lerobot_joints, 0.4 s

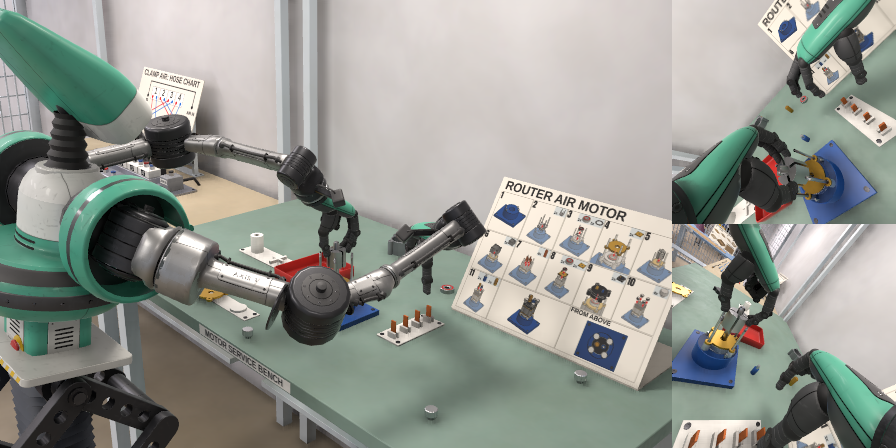R joints 67 50 -38 64 110 -77 -64, 611 -300 122, 14 30 -95, 40 86 33, 80, tips 15 -12 123, 21 60 125, 4 106 125, -13 107 122, -28 103 103. L joints 108 -9 -93 73 61 -89 78, 520 -161 146, 2 14 -99, -100 3 -2, 33, tips 15 -24 124, 23 -72 125, 6 -72 125, -10 -43 56, -22 -41 51. Torso joints 229. Base. Camera -436 -1230 722, 63 70 -34, 75 -66 1
{"right_j1.pos": 66.5, "right_j2.pos": 50.4, "right_j3.pos": -38.2, "right_j4.pos": 64.3, "right_j5.pos": 110.1, "right_j6.pos": -77.0, "right_j7.pos": -63.7, "right_grip.pos": 84, "right_thumb_x.pos": 15.5, "right_thumb_y.pos": -12.4, "right_thumb_z.pos": 122.9, "right_index_x.pos": 20.8, "right_index_y.pos": 59.7, "right_index_z.pos": 125.1, "right_middle_x.pos": 3.5, "right_middle_y.pos": 106.0, "right_middle_z.pos": 125.3, "right_ring_x.pos": -13.0, "right_ring_y.pos": 107.3, "right_ring_z.pos": 121.9, "right_little_x.pos": -27.7, "right_little_y.pos": 103.0, "right_little_z.pos": 103.0, "left_j1.pos": 107.5, "left_j2.pos": -8.6, "left_j3.pos": -92.7, "left_j4.pos": 72.8, "left_j5.pos": 61.2, "left_j6.pos": -89.2, "left_j7.pos": 77.6, "left_grip.pos": 35, "left_thumb_x.pos": 14.6, "left_thumb_y.pos": -23.8, "left_thumb_z.pos": 124.0, "left_index_x.pos": 23.4, "left_index_y.pos": -71.8, "left_index_z.pos": 125.2, "left_middle_x.pos": 5.8, "left_middle_y.pos": -72.1, "left_middle_z.pos": 125.2, "left_ring_x.pos": -9.8, "left_ring_y.pos": -43.0, "left_ring_z.pos": 55.8, "left_little_x.pos": -21.9, "left_little_y.pos": -41.5, "left_little_z.pos": 51.0, "t1.pos": 229.1, "forward.pos": 0.0, "left.pos": 0.0, "turn_left.pos": 0.0}

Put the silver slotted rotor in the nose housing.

{"right_j1.pos": 66.3, "right_j2.pos": 50.3, "right_j3.pos": -38.3, "right_j4.pos": 64.2, "right_j5.pos": 110.1, "right_j6.pos": -76.9, "right_j7.pos": -63.9, "right_grip.pos": 84, "right_thumb_x.pos": 15.5, "right_thumb_y.pos": -12.5, "right_thumb_z.pos": 123.1, "right_index_x.pos": 20.5, "right_index_y.pos": 60.0, "right_index_z.pos": 125.8, "right_middle_x.pos": 3.6, "right_middle_y.pos": 106.2, "right_middle_z.pos": 125.3, "right_ring_x.pos": -13.0, "right_ring_y.pos": 107.3, "right_ring_z.pos": 122.0, "right_little_x.pos": -28.0, "right_little_y.pos": 104.6, "right_little_z.pos": 102.6, "left_j1.pos": 103.7, "left_j2.pos": -8.3, "left_j3.pos": -92.0, "left_j4.pos": 73.5, "left_j5.pos": 57.2, "left_j6.pos": -89.6, "left_j7.pos": 78.0, "left_grip.pos": 19, "left_thumb_x.pos": 15.3, "left_thumb_y.pos": -39.7, "left_thumb_z.pos": 120.0, "left_index_x.pos": 22.3, "left_index_y.pos": -62.9, "left_index_z.pos": 123.4, "left_middle_x.pos": 5.8, "left_middle_y.pos": -64.9, "left_middle_z.pos": 123.2, "left_ring_x.pos": -10.0, "left_ring_y.pos": -42.6, "left_ring_z.pos": 55.8, "left_little_x.pos": -21.4, "left_little_y.pos": -41.3, "left_little_z.pos": 51.1, "t1.pos": 230.7, "forward.pos": 0.0, "left.pos": 0.0, "turn_left.pos": 0.0}
